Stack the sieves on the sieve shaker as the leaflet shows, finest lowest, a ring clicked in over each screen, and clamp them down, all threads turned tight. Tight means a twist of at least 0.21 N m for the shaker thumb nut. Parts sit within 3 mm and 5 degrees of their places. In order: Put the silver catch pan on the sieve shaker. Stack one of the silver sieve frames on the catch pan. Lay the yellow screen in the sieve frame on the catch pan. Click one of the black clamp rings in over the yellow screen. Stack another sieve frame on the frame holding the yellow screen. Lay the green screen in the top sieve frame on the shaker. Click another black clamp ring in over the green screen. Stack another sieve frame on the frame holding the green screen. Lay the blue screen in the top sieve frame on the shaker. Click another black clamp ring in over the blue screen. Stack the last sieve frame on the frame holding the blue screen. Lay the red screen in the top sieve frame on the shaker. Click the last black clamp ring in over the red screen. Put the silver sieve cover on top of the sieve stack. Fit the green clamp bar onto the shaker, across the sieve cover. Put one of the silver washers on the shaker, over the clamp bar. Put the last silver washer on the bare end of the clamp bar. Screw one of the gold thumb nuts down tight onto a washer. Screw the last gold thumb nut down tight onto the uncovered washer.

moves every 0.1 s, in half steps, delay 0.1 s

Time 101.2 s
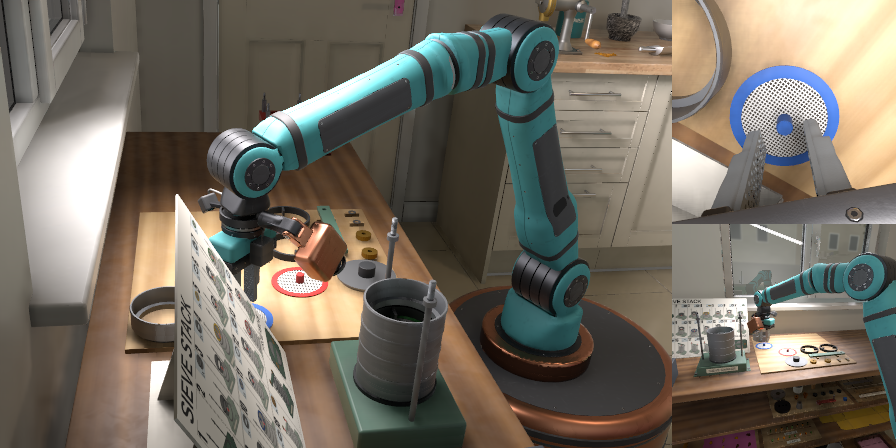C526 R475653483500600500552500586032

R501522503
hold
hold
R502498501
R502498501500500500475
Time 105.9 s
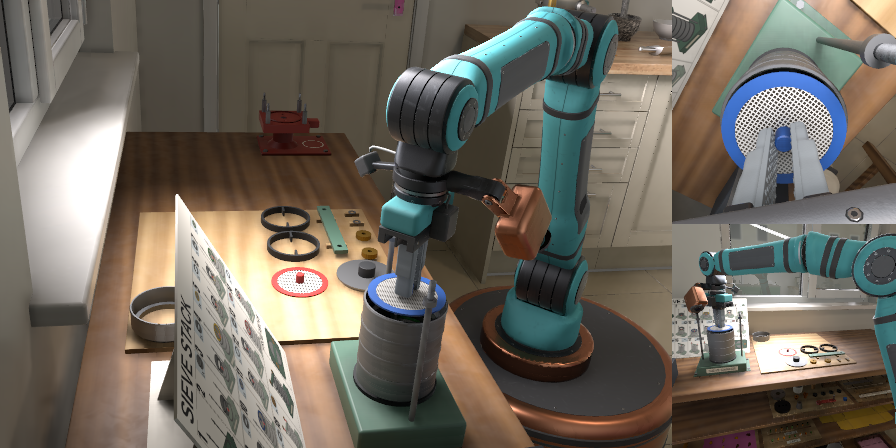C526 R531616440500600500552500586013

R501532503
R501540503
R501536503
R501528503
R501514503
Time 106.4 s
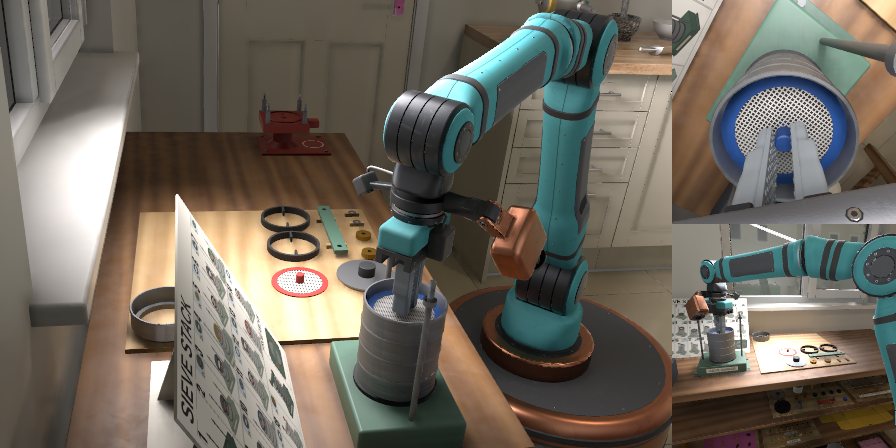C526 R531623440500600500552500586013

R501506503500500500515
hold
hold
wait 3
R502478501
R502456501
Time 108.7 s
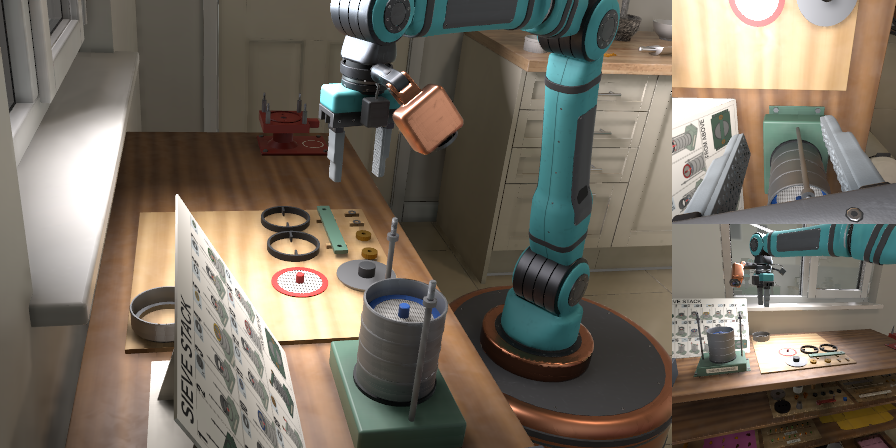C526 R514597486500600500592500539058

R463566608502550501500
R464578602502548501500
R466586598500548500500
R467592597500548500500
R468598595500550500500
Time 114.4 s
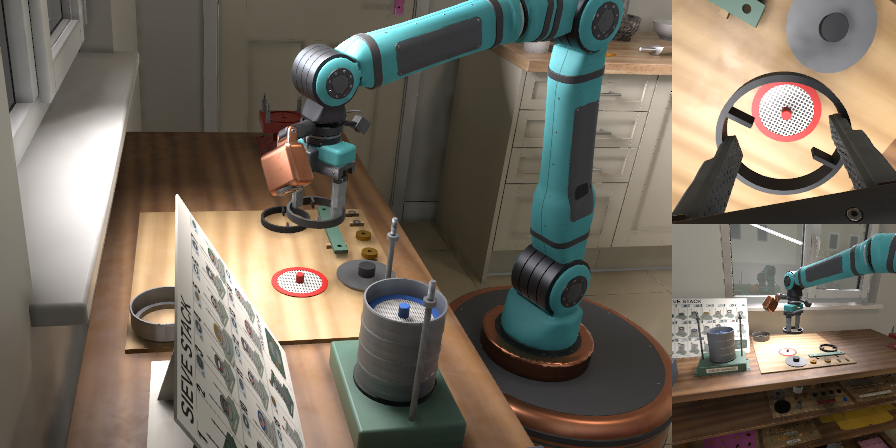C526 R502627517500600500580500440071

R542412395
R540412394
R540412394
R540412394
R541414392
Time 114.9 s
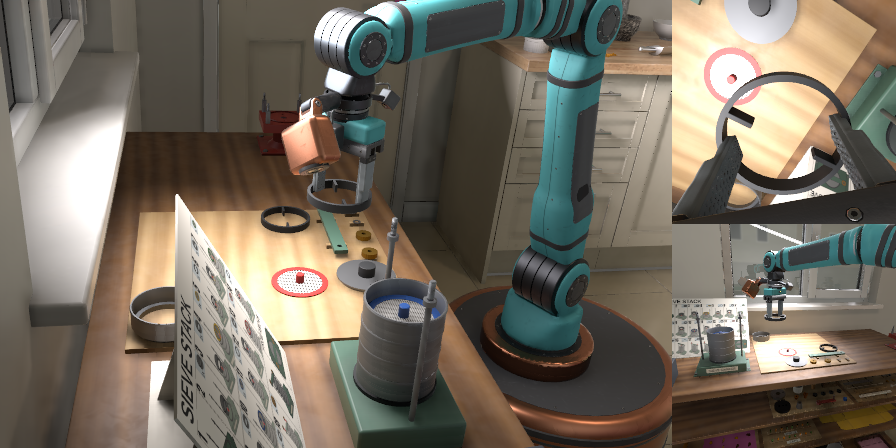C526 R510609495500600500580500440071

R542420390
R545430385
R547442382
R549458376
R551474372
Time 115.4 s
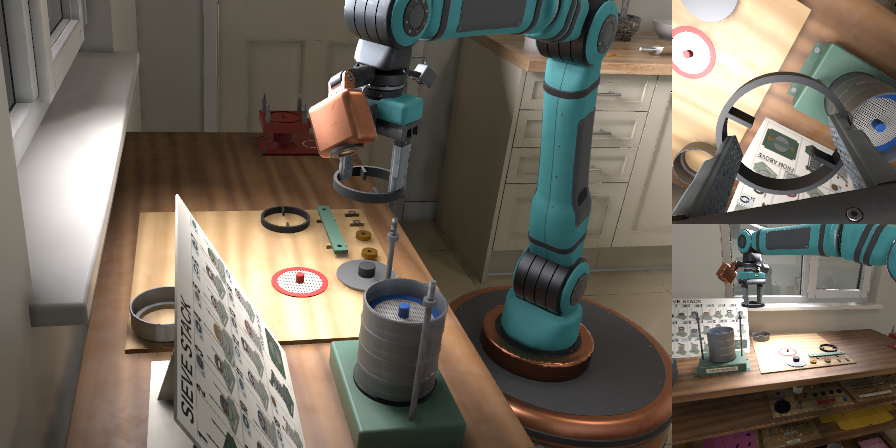C526 R519594470500600500580500440071

R552488370
R550504374
R541538392
R531574418
R520602454
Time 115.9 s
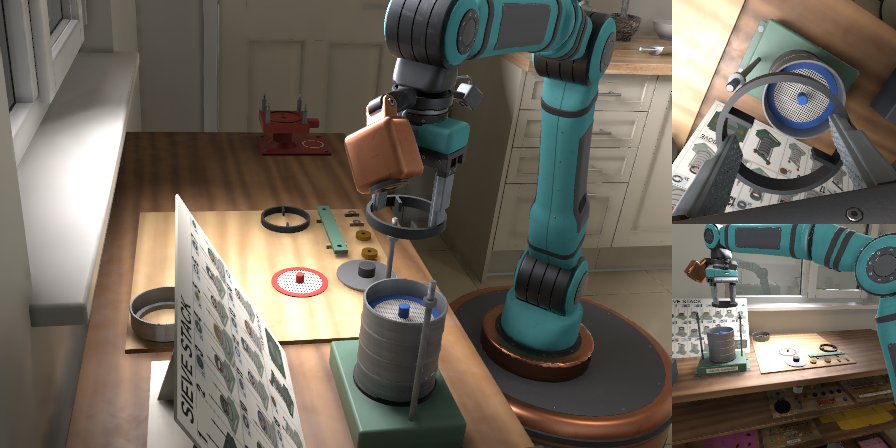C526 R529595444500600501580500440071

R510610483
R504594498
R501568503
R501538503
hold
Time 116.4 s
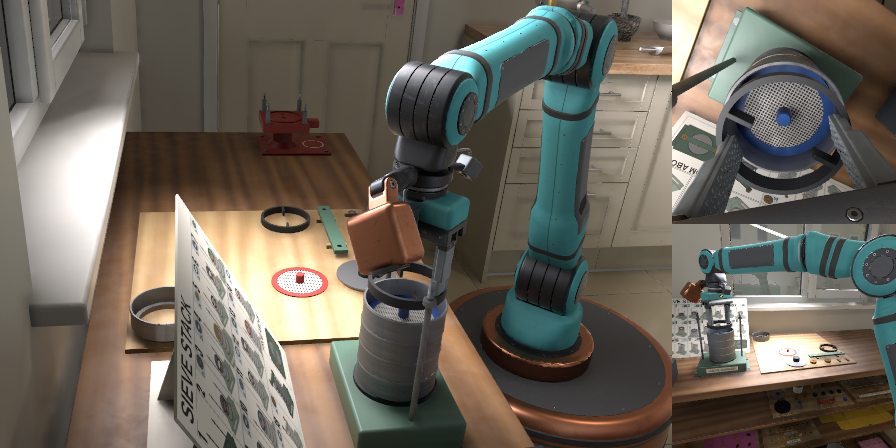C526 R531615440500600500580500440071

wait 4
R501496503
R500496504
hold
hold
hold
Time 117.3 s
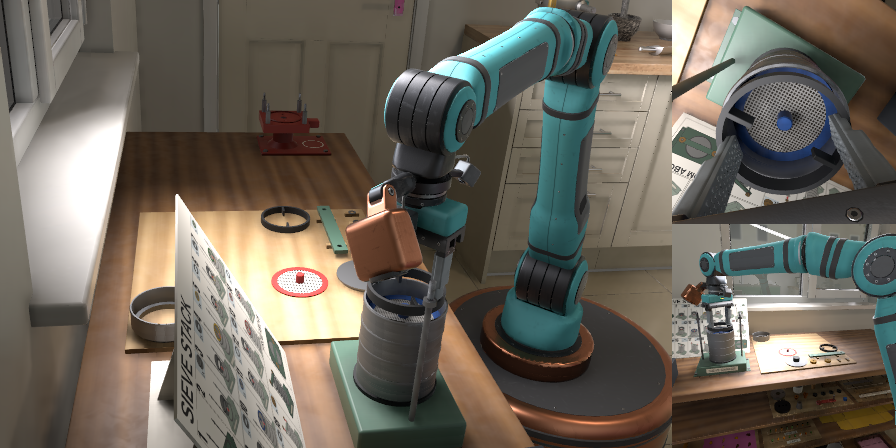C526 R530616440500600500580500440071

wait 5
R503506502
R503518502
R503532502
R501538503
R501538503
R501530503
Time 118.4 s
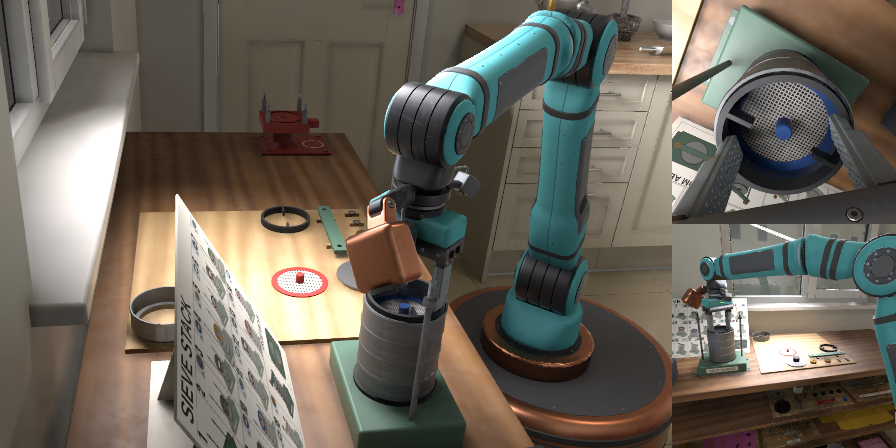C526 R531621440500600500580500440071

R501526503
R501524503
R502526501
hold
R501516503
R501508503
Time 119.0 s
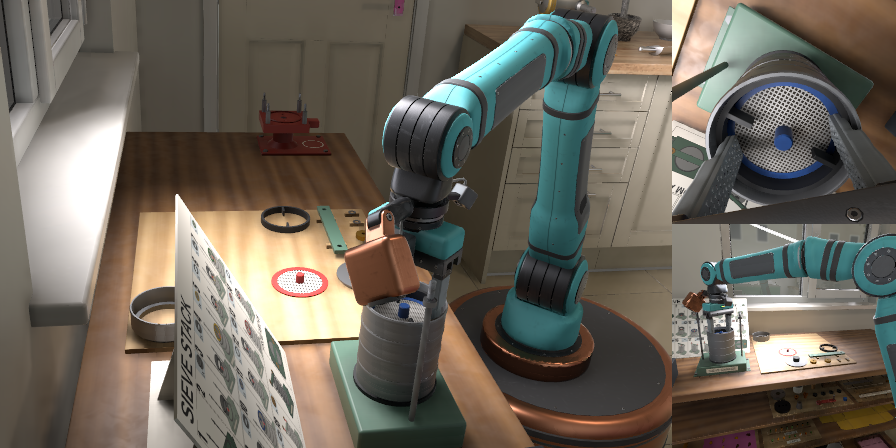C526 R531624440500600500580500440071

R501500503
R501492503
hold
hold
R502492504
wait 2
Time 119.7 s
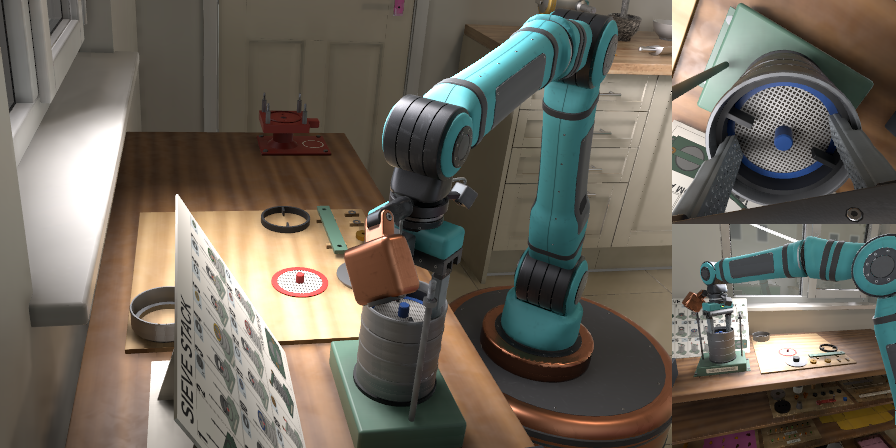C526 R531623440500600500580500440071

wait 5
R501498503
R501500503
R501502503
hold
hold
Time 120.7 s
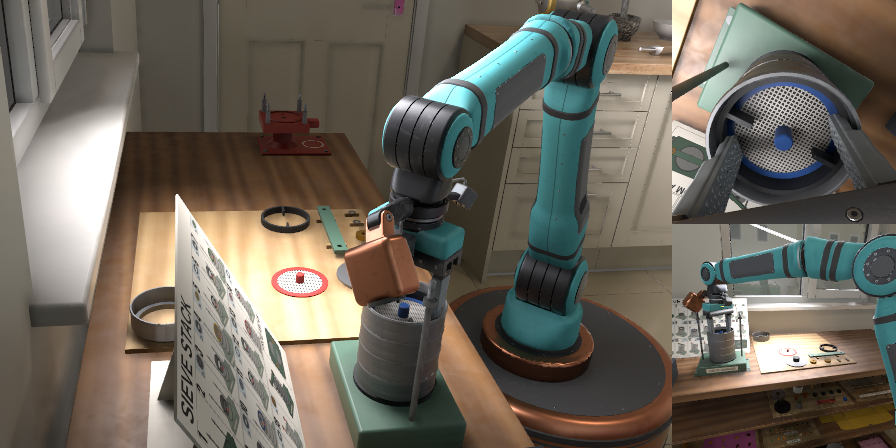C526 R531624440500600500580500440071

hold
R502498501502500501490
R502498501502500501490
R502498501502500501490
R501496503500500500500
hold
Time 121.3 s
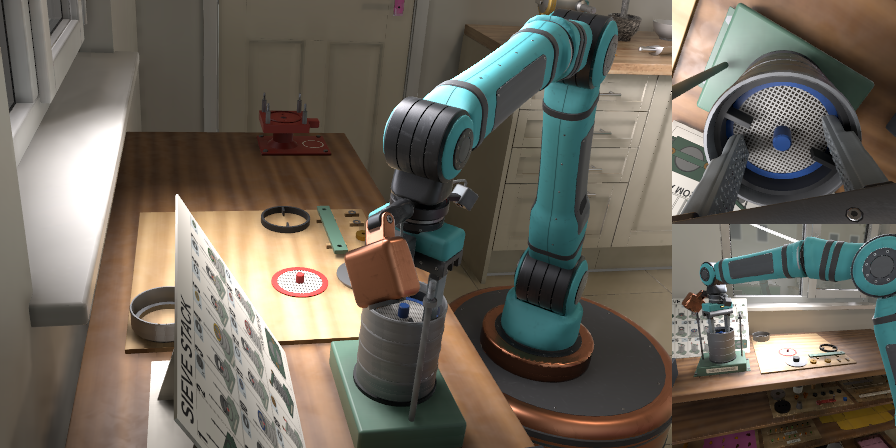C526 R531624440500600501580500440057

R501496503500500500503
hold
hold
hold
hold
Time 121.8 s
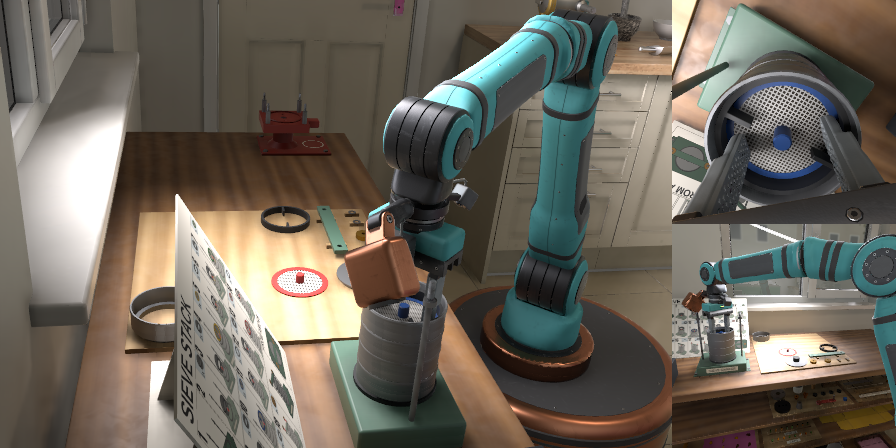C526 R531624440500600501580500440058

hold
R501478503
R501454503
R500418504
R498390508500504500500
R490374517500514500500
R479376529500524500500
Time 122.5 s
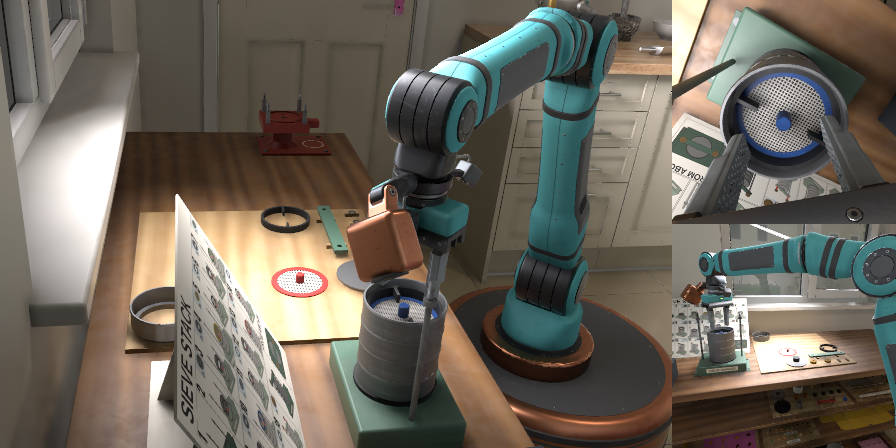C526 R531614440500600501580500439058

R465406545500536500500
R457440554500544500500
R454472559500550500500
R453488561500550500500
R453492561500550500500
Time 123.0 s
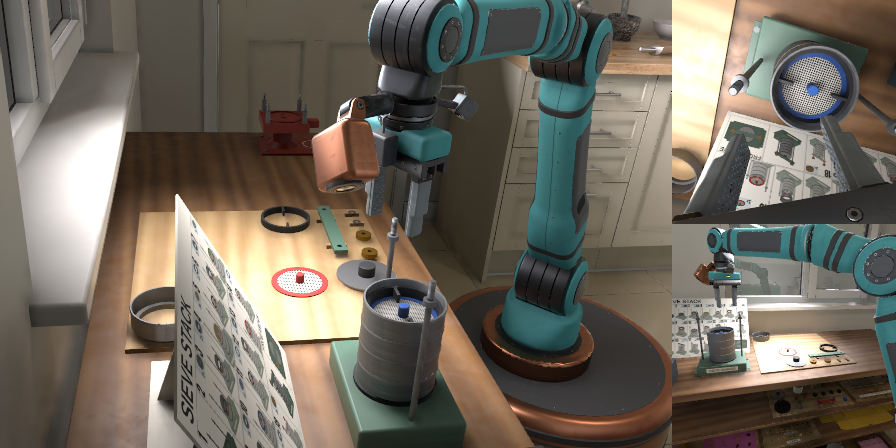C526 R524596449500600500562500421058

R452494560500550500500
R452492560499552502500
R452494560501550503500
R452494560502550501500
R452496560502550501540
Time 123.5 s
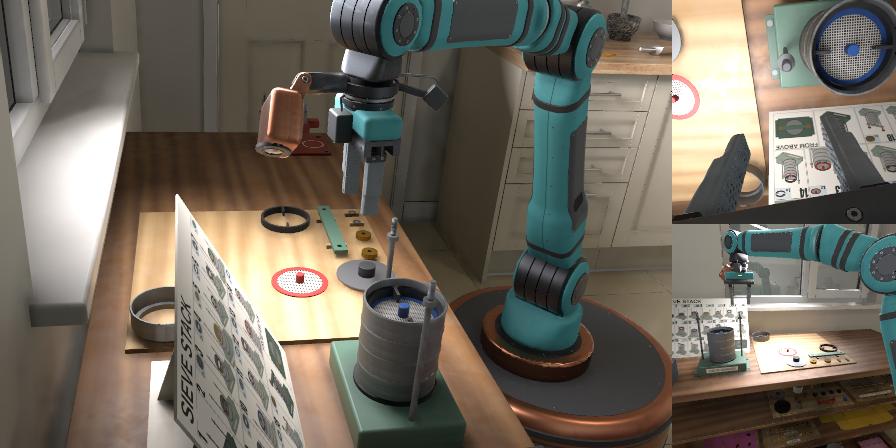C526 R513595461500600500529500404058

R450500559500550500540
R450506559500550500540
R446512557500550500500
R445518556502550501500
R441524554502550501500
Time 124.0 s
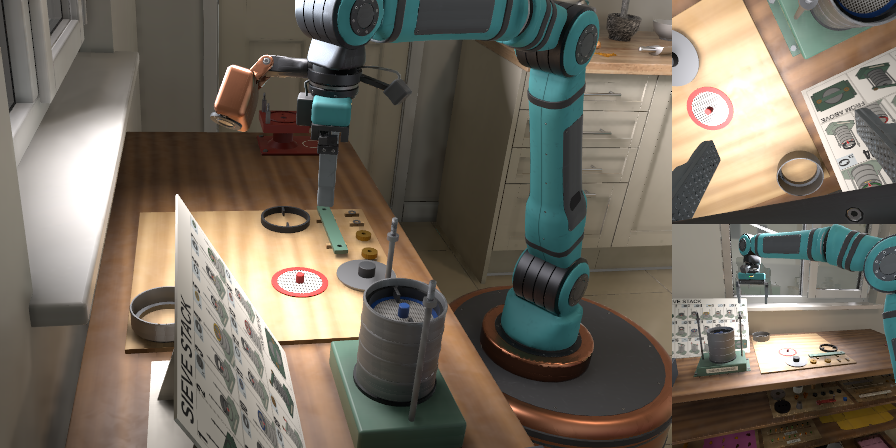C526 R503596472501600500492500400110

R441528554502550501500
R440536553500550500500
R435542553500550500500
R433550552499550502500
R432554551502550501500
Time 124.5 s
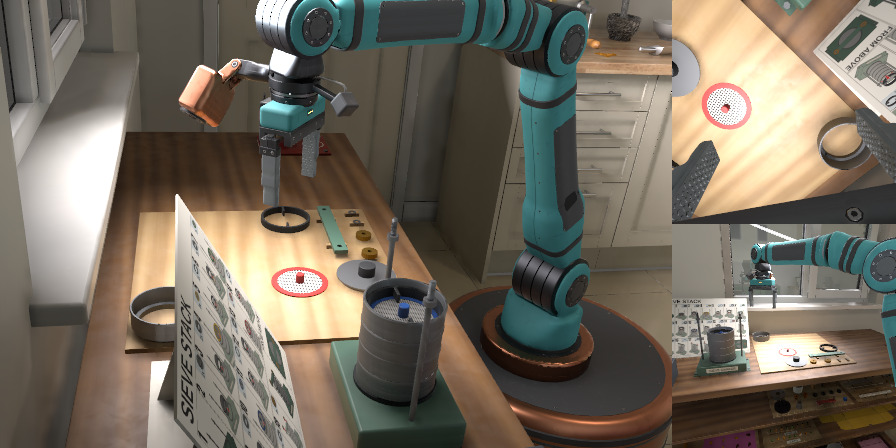C526 R490603483501600500457500410110

R431560548501550503500
R429564547502550501500
R428568544500550500500
R430566541500550500500
R434562534500548500500
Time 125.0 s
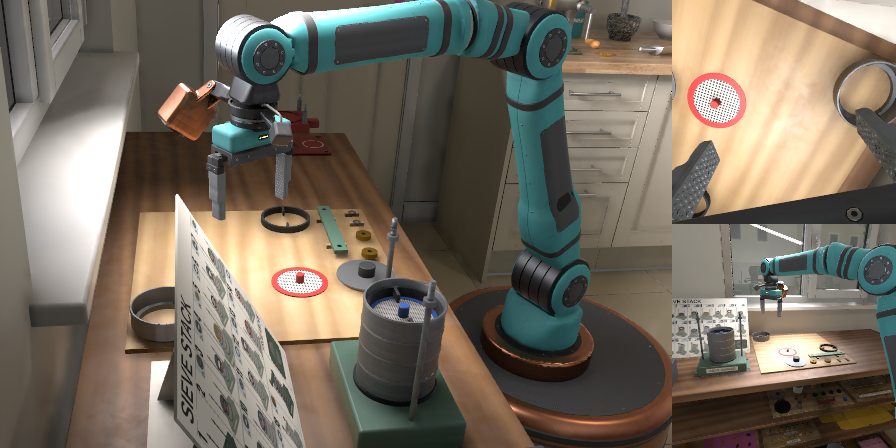C526 R475616493501600500427501432110

R440560523502546501500
R445556512502544501500
R449552501501544503500
R454548492499542502500
R458542485499540502500
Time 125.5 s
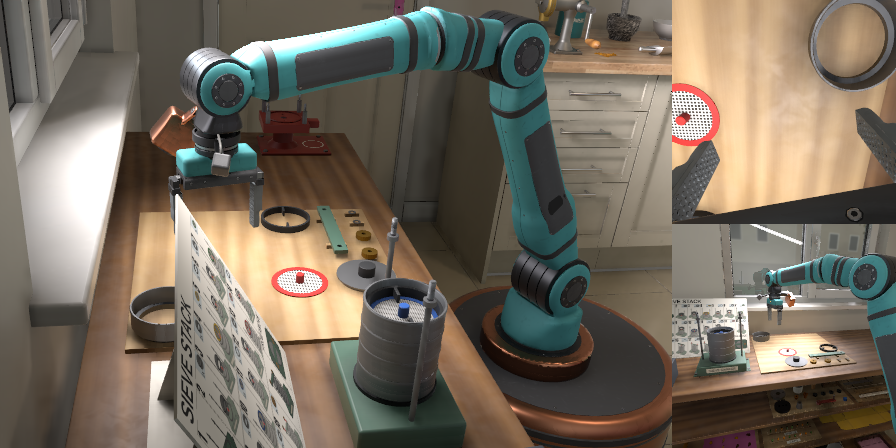C526 R462629497501600500408501460110

R462540478500538500500
R465536473500536500500
R469534466500534500500
R473530463500532500500
R476530458500532500500
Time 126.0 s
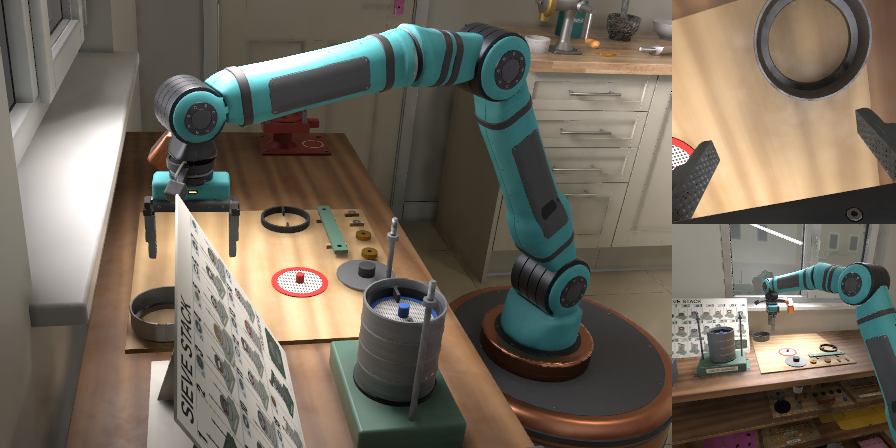C526 R454638492500600500401500487110

R477528457500530500500
R479526453500530500500
R480522454500528500500
R484518456499524502500
R489514463499520502500
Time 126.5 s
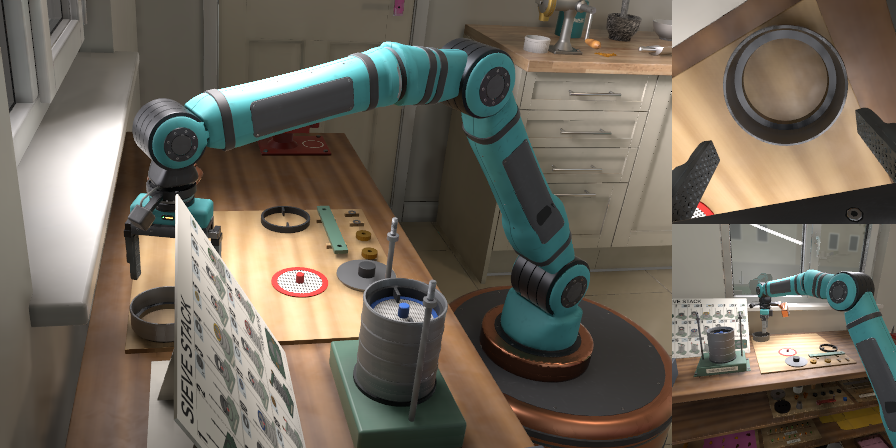C526 R449644483501600500400501510110

R495506476
R497502489
hold
hold
hold
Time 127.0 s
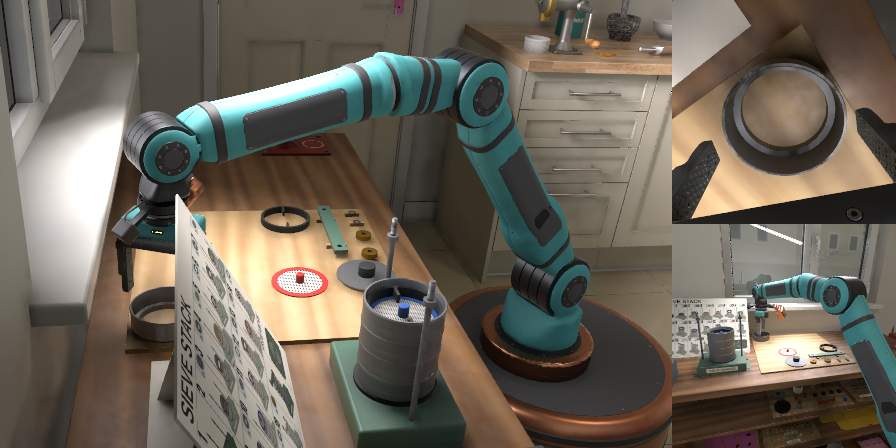C526 R447646478500600500402500518110

R501508503
R499518502
R499532502
R502538501
R502538501
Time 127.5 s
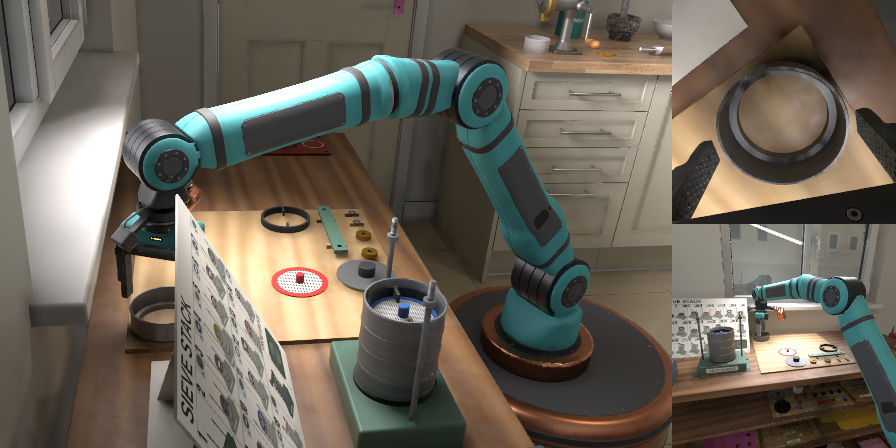C526 R447650478500600500402500518110

R502530501
R501516503
hold
hold
hold
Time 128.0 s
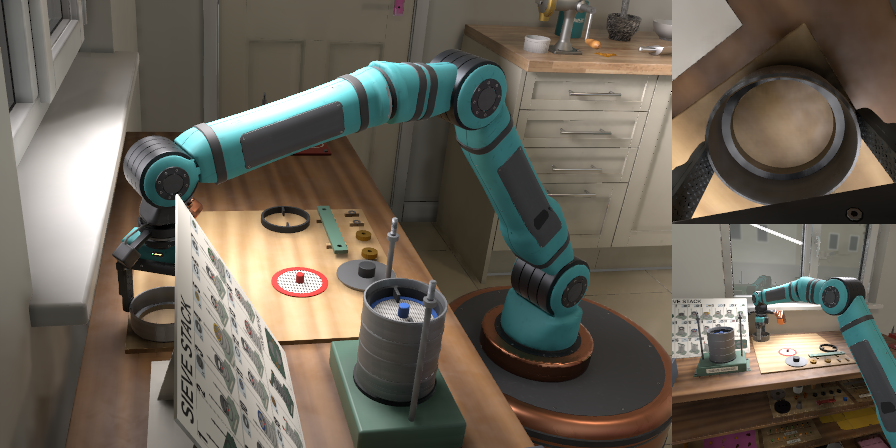C526 R447655478500600500402500518110

R502498501500500500487
hold
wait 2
R501490503
R501478503500500500490
R501458503
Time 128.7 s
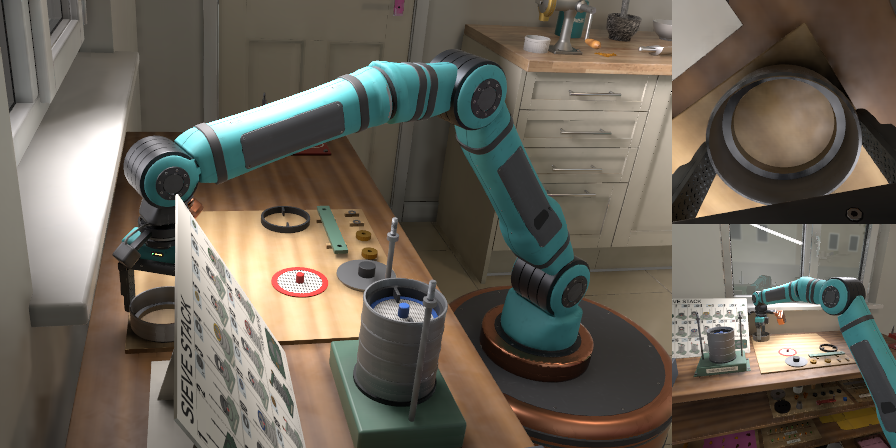C526 R447655478500600500402500518105

R501440503
R502434501
R502442501
R502458501
hold
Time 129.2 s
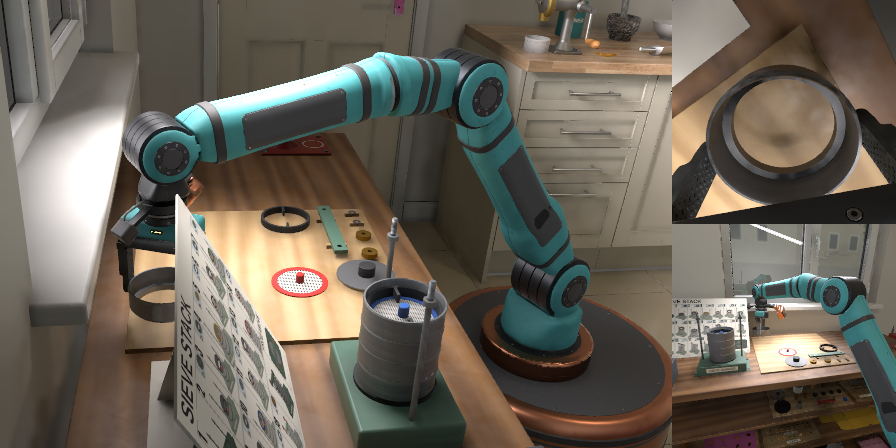C526 R447645478500600500402500518105

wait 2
R501496503
hold
R501494505
R507488516
R516478532
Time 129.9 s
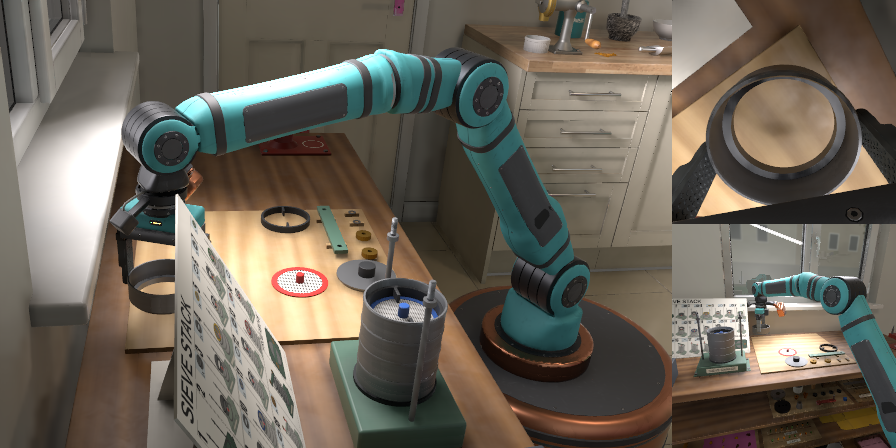C526 R447643478500600500402500518105

R531458555500496500500
R545440570500494500500
R563422571500486500500
R575410557500480500500
R586406527500472500500
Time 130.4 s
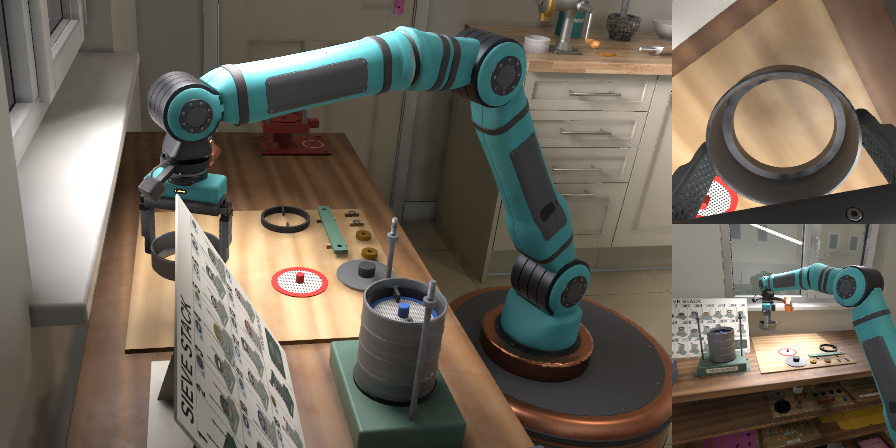C526 R455633489500600500401500514105

R591404495501466498500
R591410462501460498500
R589414438501458498500
R585420424500458500500
R585422417498458499500
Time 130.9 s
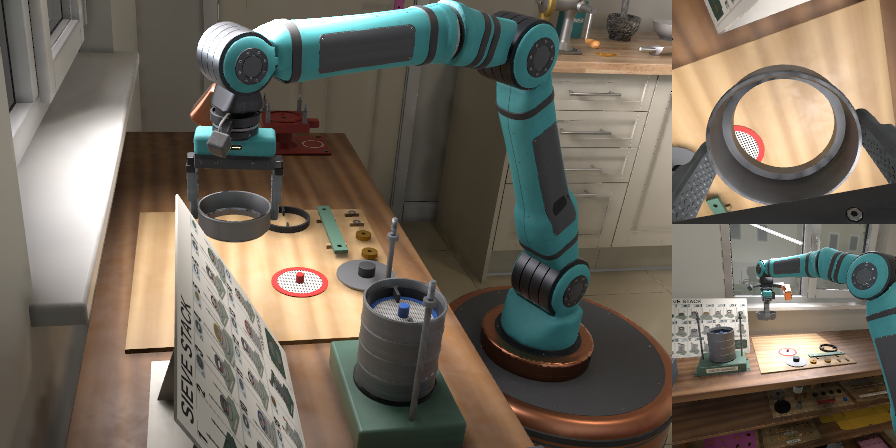C526 R473615484500600500401500487105

R583424416498458499500
R583426416498458499500
R585428417498458499500
R589432417498456499500
R594438420498456499500
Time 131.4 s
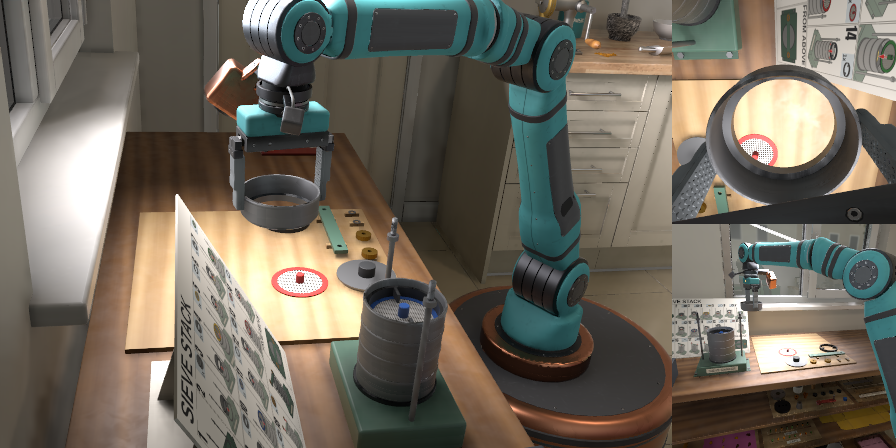C526 R490599467500600500409500458105

R601446424500454500500
R608456428500454500500
R615464432498454499500
R619480434498454499500
R618498439498456499500
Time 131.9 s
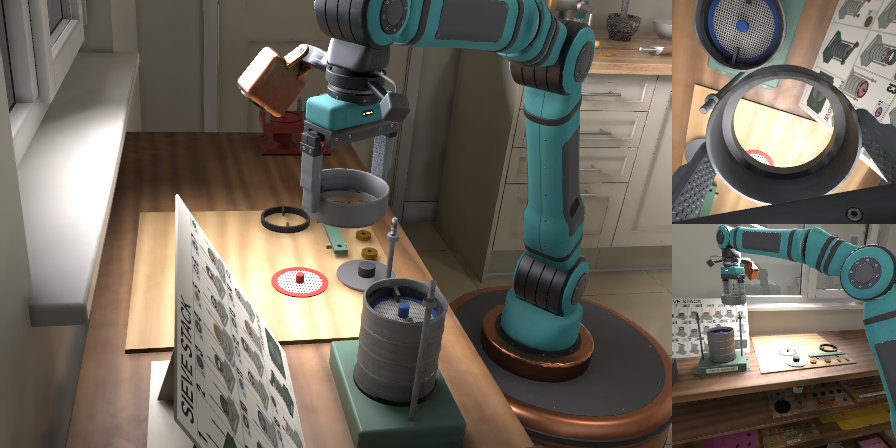C526 R512590450500600500428500430105

R603536449498460499500
R583570460498468499500
R552600477498480499500
R527606490500490500500
R512588500
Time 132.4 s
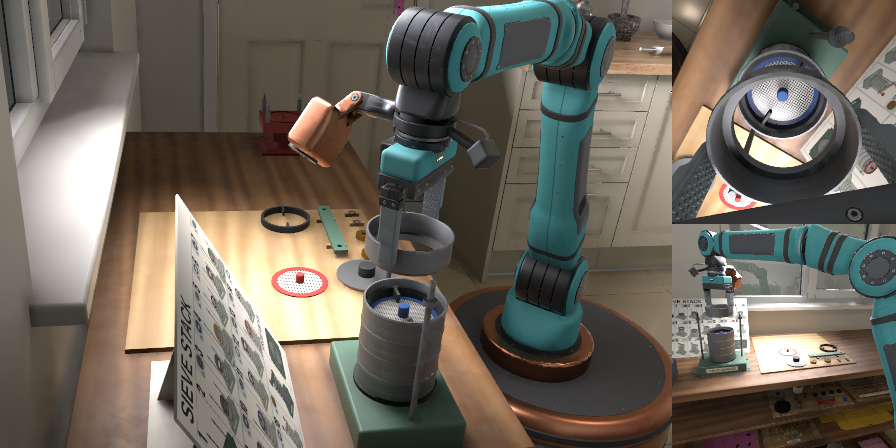C526 R530602441500600500447500415105

R503562502
R501534503
R501512503
hold
hold
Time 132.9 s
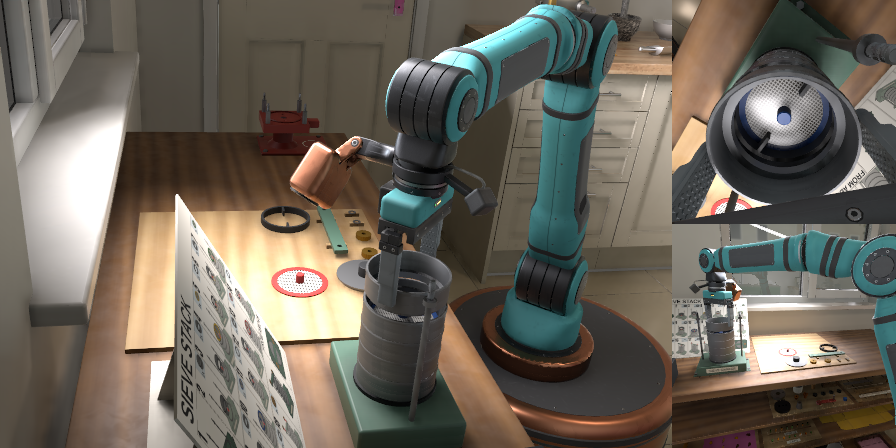C526 R531613440500600500448500415105

R501502503
R502510501
R503516502
R503516502
hold
R501502503
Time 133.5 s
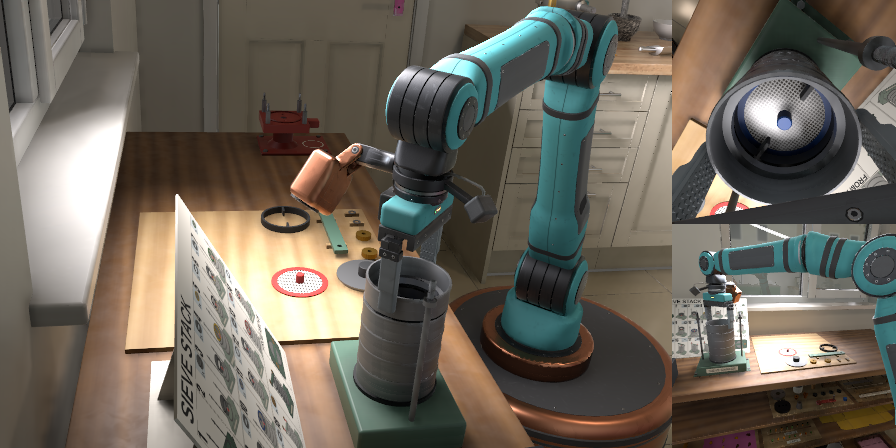C526 R531616440500600500448501415105

hold
hold
R501500503500500500510
hold
hold
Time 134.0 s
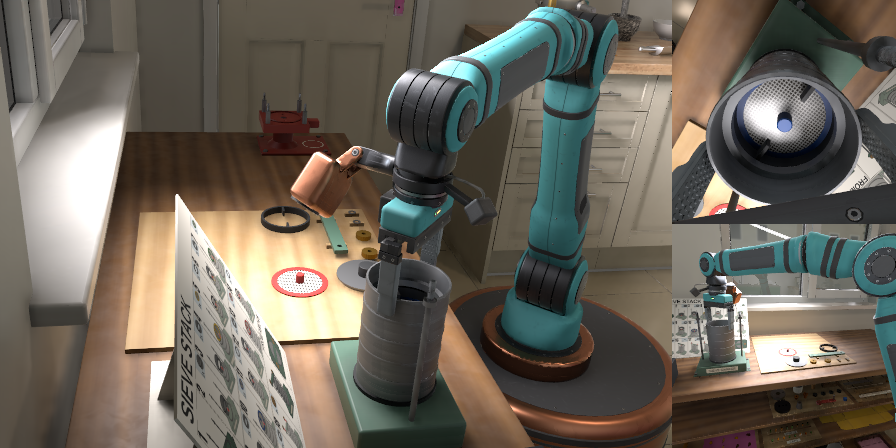C526 R531616440500600500448500414110

R501496503
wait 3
R501478503
R501456503
R500422504
R497398512
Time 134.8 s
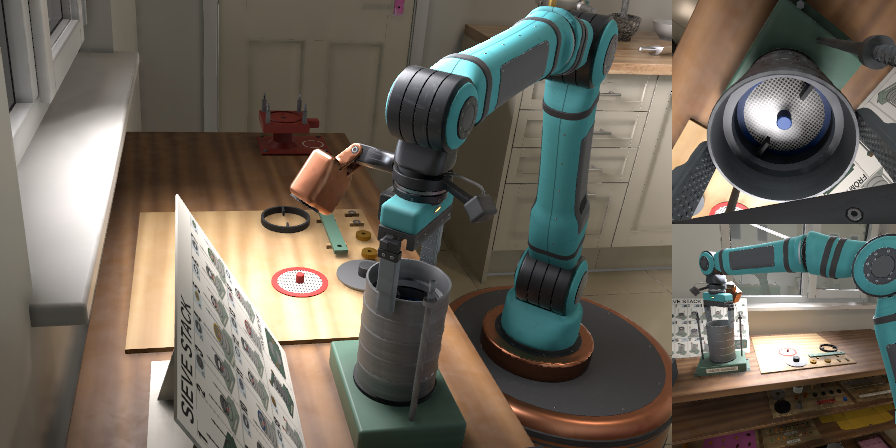C526 R531614440500600500448500415110

R486390536
R471400566
R458434598
R447470617500500500460
R445508623500500500460
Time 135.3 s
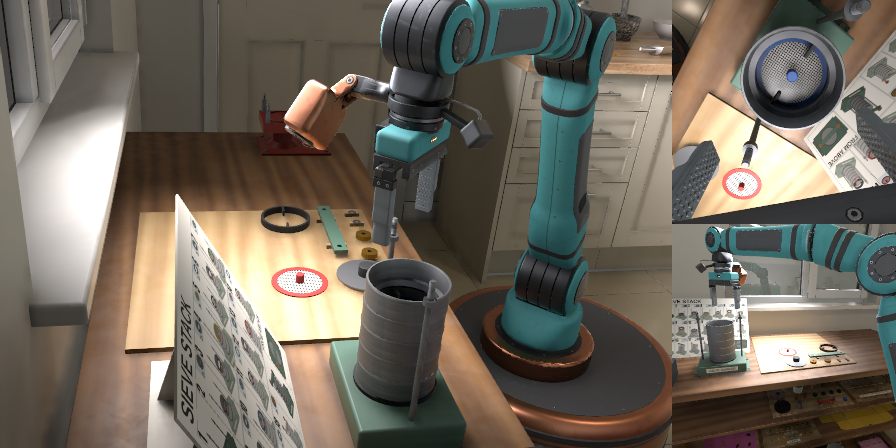C526 R527595449500600500448500415110

R446538621500500500460
R450560614
R452578608502500501460
R455586603502500501460
R457592600502500501462
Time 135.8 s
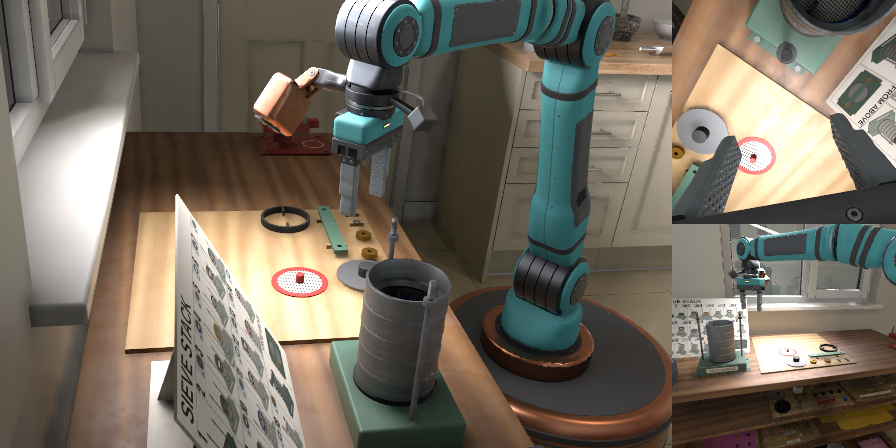C526 R516603473501600500448500414070

R458592598
R458592598
R456592597
R458592598
R458592598
